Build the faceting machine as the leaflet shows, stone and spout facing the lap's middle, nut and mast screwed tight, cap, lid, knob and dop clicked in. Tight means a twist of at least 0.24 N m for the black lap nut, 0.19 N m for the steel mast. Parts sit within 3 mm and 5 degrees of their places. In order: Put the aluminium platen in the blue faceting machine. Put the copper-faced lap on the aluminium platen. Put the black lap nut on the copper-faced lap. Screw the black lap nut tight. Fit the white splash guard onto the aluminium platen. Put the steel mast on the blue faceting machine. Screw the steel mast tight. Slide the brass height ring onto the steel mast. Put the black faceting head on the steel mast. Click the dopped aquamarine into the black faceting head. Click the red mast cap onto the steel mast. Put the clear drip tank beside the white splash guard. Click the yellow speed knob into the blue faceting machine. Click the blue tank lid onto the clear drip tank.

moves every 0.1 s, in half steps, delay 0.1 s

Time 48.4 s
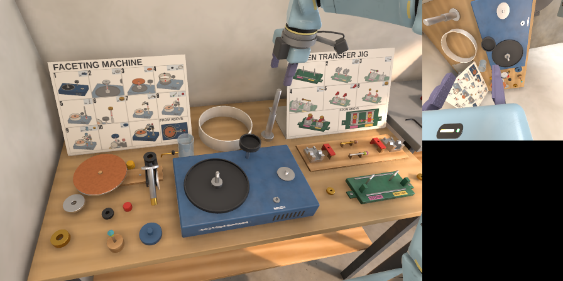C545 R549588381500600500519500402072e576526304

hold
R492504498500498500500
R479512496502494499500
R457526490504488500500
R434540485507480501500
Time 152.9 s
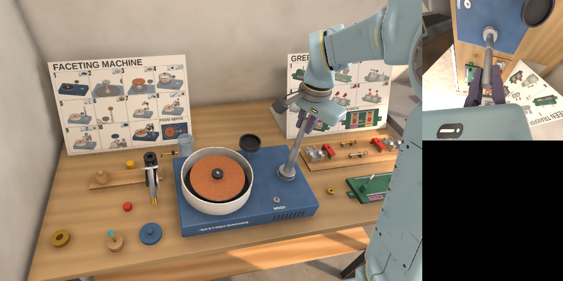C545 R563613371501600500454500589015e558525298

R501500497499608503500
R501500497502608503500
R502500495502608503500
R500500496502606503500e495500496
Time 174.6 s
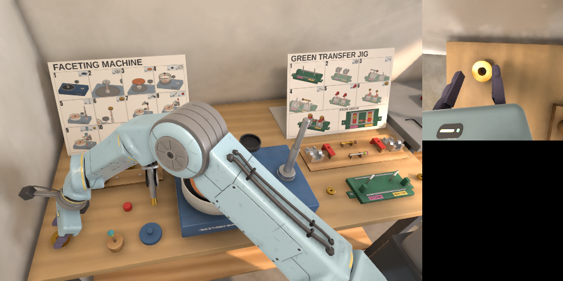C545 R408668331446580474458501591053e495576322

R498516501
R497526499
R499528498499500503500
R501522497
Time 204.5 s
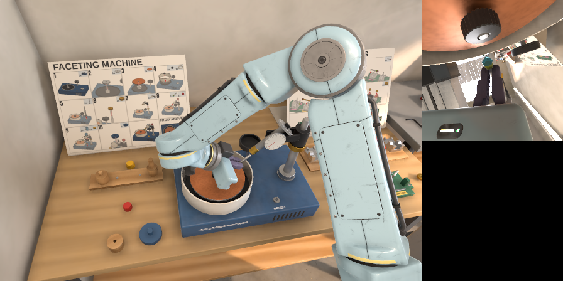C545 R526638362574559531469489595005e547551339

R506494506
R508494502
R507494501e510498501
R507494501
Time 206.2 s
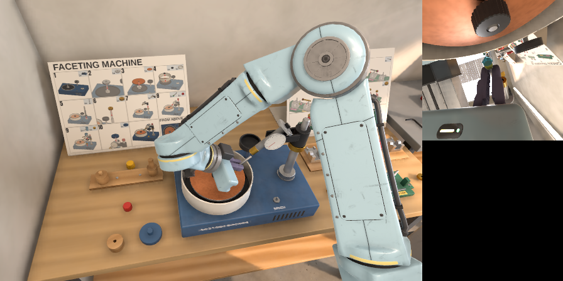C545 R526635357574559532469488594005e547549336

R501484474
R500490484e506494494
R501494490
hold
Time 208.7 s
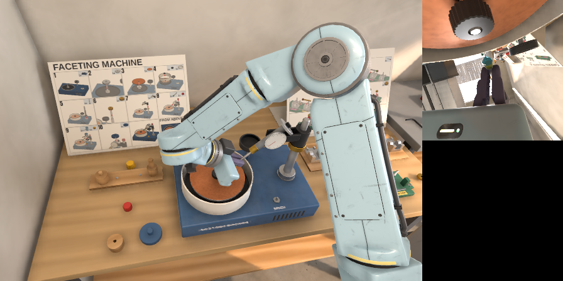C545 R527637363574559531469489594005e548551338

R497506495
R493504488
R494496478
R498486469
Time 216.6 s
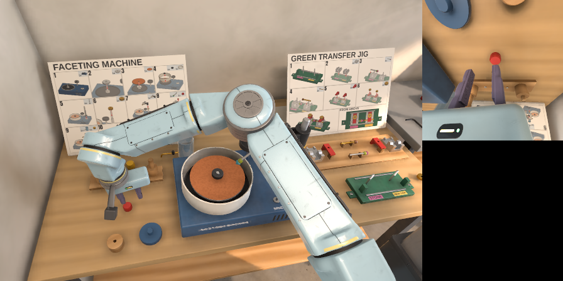C545 R447665346504600500408503461034e523590355

R487512498498490505500
R493506499499496503500
hold
hold
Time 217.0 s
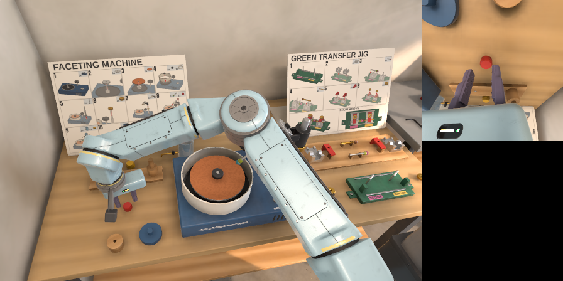C545 R445667346501600499410500457034e523592355

hold
R500506500
R498514501
R498522504500498500500
R498528504
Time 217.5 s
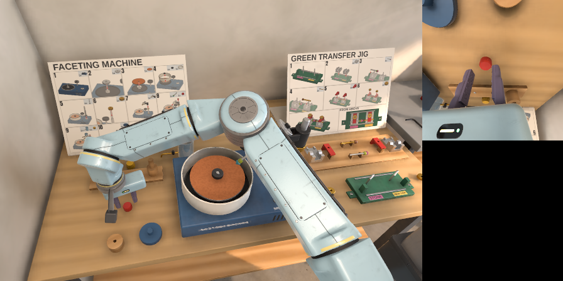C545 R445669346501600499410500457034e522594355

R500528504
R502524503
R502514503501500502500
R503508501501500502481
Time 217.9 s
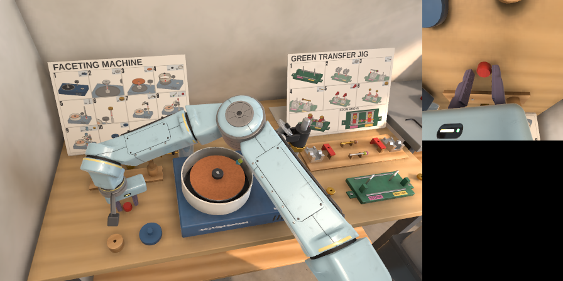C545 R445674347501600499410500456034e522597356

hold
R500500500
hold
hold
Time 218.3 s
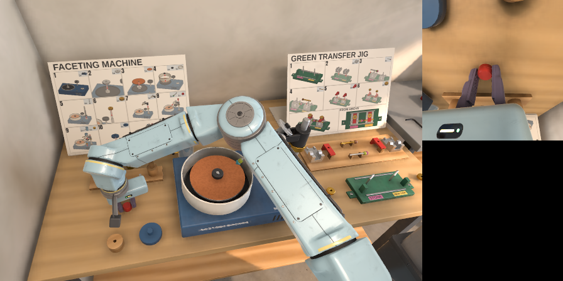C545 R445675347500600499410500456024e522597356

hold
hold
Re493484492
Re487464482
Re482452473
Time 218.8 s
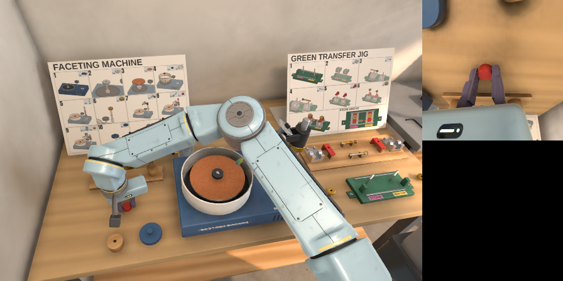C545 R445675347500600499410500456023e521593354

R500500500e480452470
Re478458469
R499498498e478462469
Re477462467
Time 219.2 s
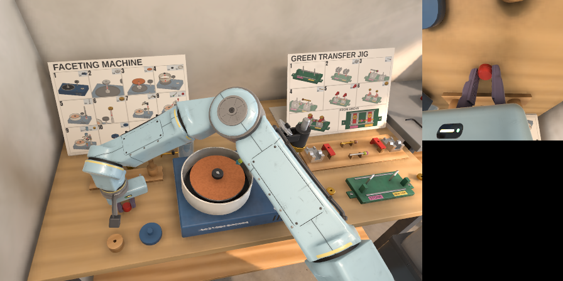C545 R445675347501600499410500456023e516584348

Re476464465
R500500500500498500500e476470465
Re475472464
R499500498e475474464
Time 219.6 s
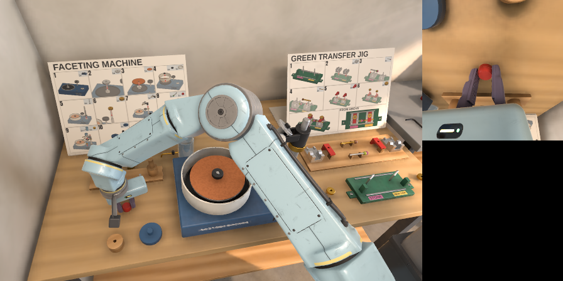C545 R445675347501600499410500456023e512577340

Re474476462
Re477480463
Re477482463
R500494500
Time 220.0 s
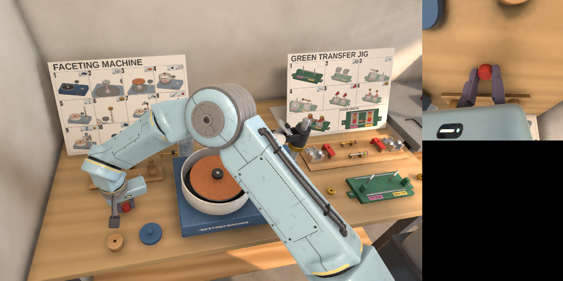C545 R445675347501600499410500456023e506572332

R500486500
R508470502
R515454503500502500500
R531432506500506500500
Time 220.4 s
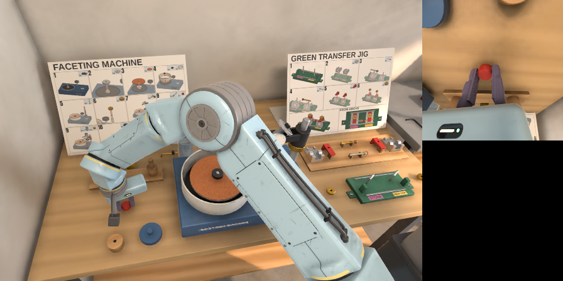C545 R446670347501600499410500456023e509567330

R544414509499510498500
R556402510499512498500
R562398513500512500500
R567396513500512500500
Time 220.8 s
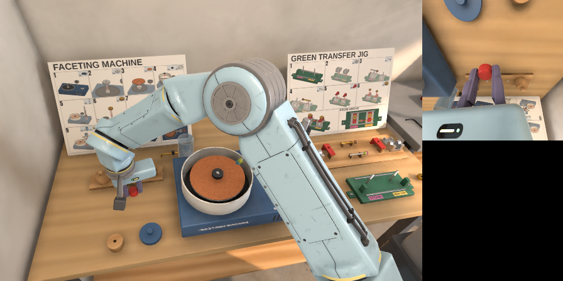C545 R456651349501600499407500463023e521552325

R566396511499512498500
R564396512499512498500e569442468
R567396513500512500500
R573408516500514500500
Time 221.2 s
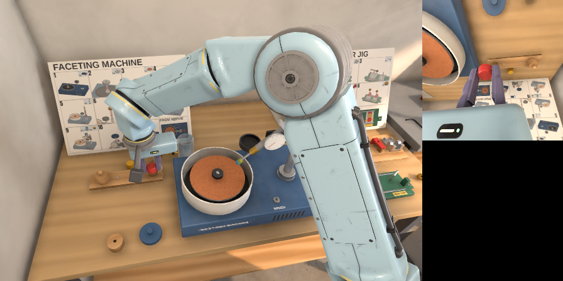C545 R471628352501600499404500472023e536538317

R581420516499516498500
R594436520499518498500
R604450521499520498500
R611462522500522500500
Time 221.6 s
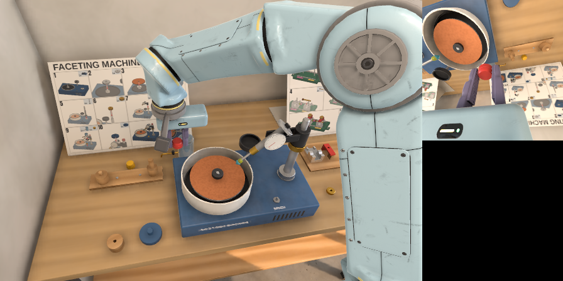C545 R489612356501600499401500485023e549530307

R617468523500522500500
R619470524499524498500
R618470525499524498500
R618470525499522498500
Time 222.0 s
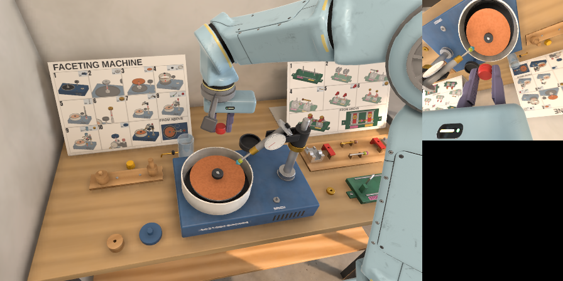C545 R515605361500600499400500502023e559525298

R618470525502522499500
R618470525502524499500e534492479
R617470523499524498500
R610476523499522498500
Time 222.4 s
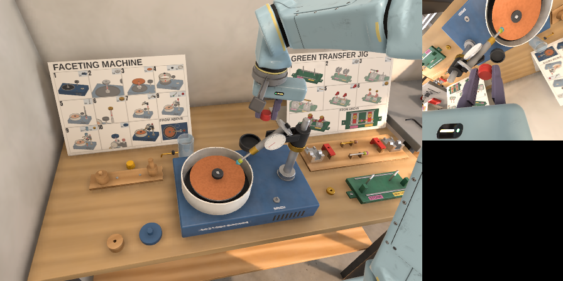C545 R540598366501600499402501519023e566523293

R594484520500518500500
R571496515500514500500
R545506511502508499500
R521512504501504497500
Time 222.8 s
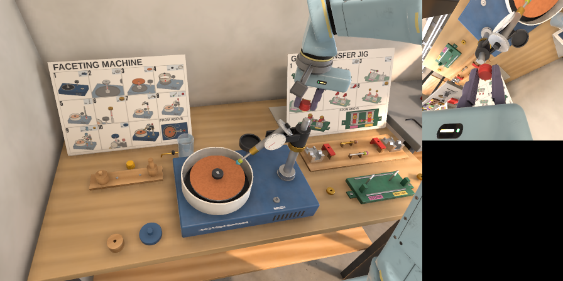C545 R558596370500600499405501531023e569523293

R507510501
R500508500500500500500
hold
hold
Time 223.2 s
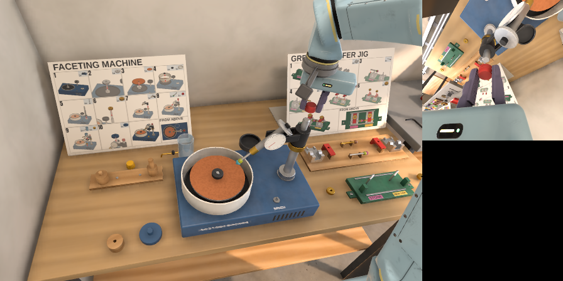C545 R560598370501600499405501532023e569523293

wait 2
R500506500
R500512500
R502518499
R501522497501500502500
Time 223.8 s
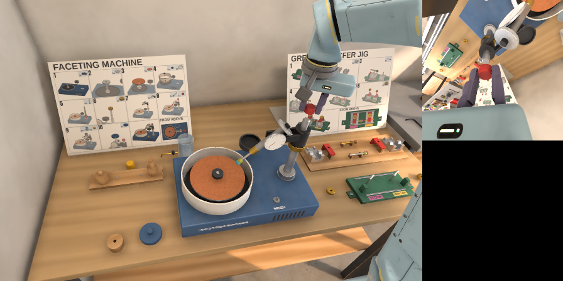C545 R560600370501600499405501532023e569523294

R501520497
R502518499
R500514500502502499500
R500512500
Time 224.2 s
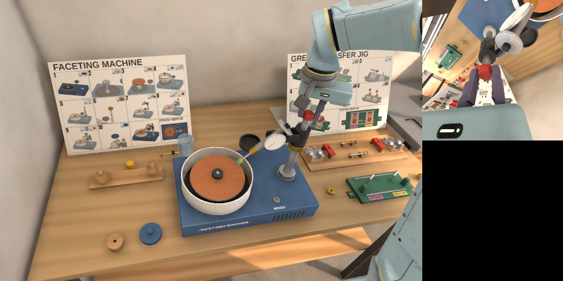C545 R560604370500600500405500533023e569523294

R500512500500500500500
R501514502
R500514500
R500514500
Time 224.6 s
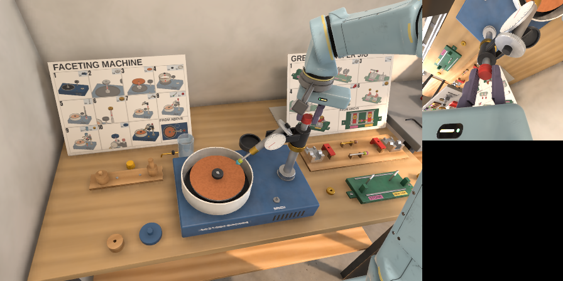C545 R560606370501600500406500533023e569524295

R500516500
R500516500
R500518500
hold
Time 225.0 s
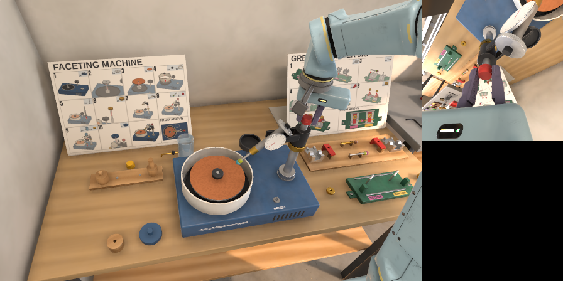C545 R560607370501600501406501533024e569524295

hold
R500506500
R500496500
R500494500
hold
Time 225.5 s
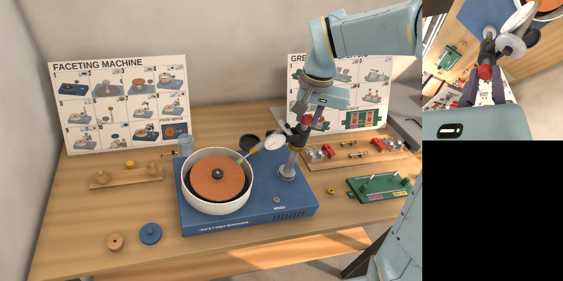C545 R560607370501600500406500533023e569524295

hold
R500492500500500500510
hold
hold
R500500500
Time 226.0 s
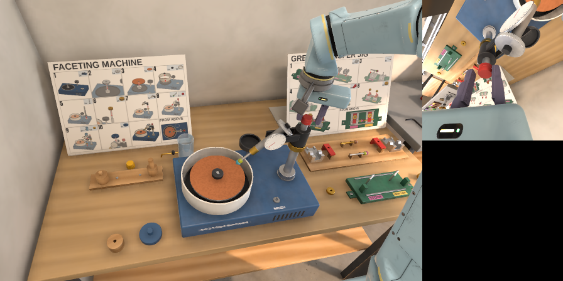C545 R560606370500600500406500533034e569524295

R500500500
R498498501
R497490502
R494478501
R484470504500502500500
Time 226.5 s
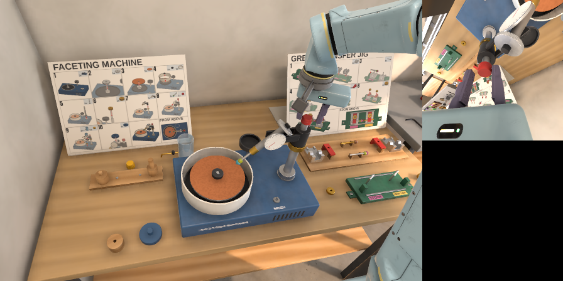C545 R560604370501600500406500533034e569523294

R467470514500506500500
R444482527500510500500
R420496538500514500500
R403508544500518500500e480522562
